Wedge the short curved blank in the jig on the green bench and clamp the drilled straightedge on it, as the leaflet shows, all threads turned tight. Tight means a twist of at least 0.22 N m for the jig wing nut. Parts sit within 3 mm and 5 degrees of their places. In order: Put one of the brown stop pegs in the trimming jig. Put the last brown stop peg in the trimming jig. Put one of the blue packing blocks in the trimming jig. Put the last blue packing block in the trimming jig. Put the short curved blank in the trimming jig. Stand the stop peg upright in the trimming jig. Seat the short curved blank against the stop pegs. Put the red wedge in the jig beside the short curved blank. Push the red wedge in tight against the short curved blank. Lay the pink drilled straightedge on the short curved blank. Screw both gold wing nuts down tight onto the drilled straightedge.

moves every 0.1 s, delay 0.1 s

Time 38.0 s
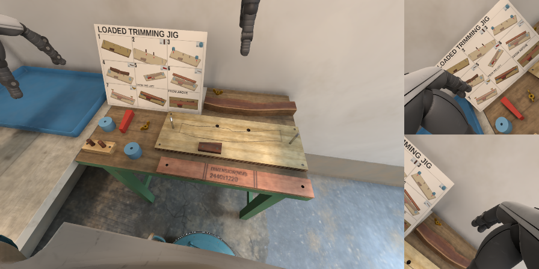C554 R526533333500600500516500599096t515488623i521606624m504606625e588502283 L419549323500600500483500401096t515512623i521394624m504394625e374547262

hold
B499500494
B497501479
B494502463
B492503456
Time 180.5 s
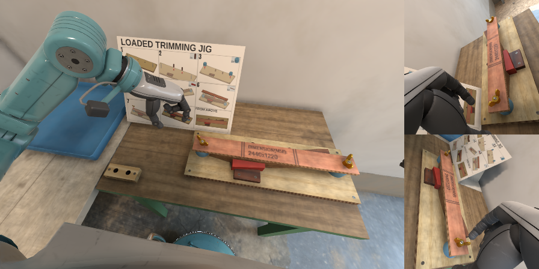C554 R620577280500600500435500576030t515516624i515579625m507543574e635535193 L486577315500600500406500465030t515484625i515421626m507456574e402565295

hold
hold
hold
hold
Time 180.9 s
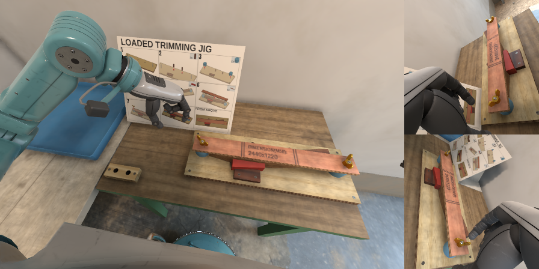C554 R620577280500600500435500576030t515516624i515579625m507543574e635535193 L486577315500600500406500465030t515484625i515421626m507456574e402565295

hold
hold
hold
hold
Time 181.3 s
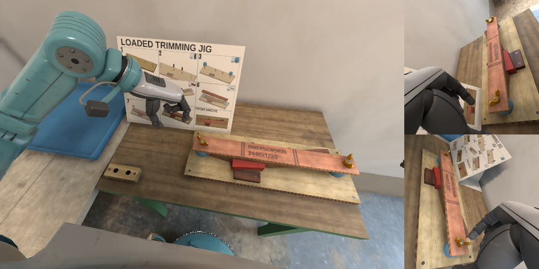C554 R620577280500600500435500576030t515516624i515579625m507543574e635535193 L486577315500600500406500465030t515484625i515421626m507456574e402565295

done
